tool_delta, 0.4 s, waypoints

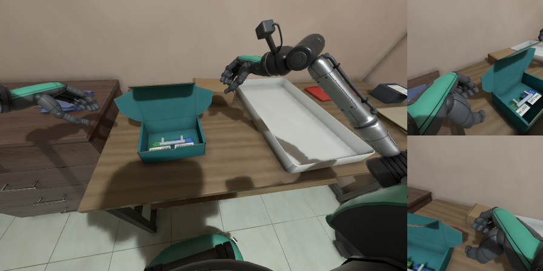R 84 227 435, -56 83 6, -12 -16 98, 40, tips 15 20 124, 21 74 125, 4 74 126, -12 75 122, -28 76 110. L -322 264 309, 52 84 13, -6 19 -98, 40, tips 15 -19 124, 21 -74 125, 4 -74 125, -12 -74 121, -27 -77 109. Base. Head -14 40. Camera 1271, 3 75 66, 100 -4 0

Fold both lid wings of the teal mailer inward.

R462521505511526507501t500500501i500499500m500499500r500499500l500500500 L481474480512515465500t500500500i500501500m500500500l500500500 B500500500 E499500
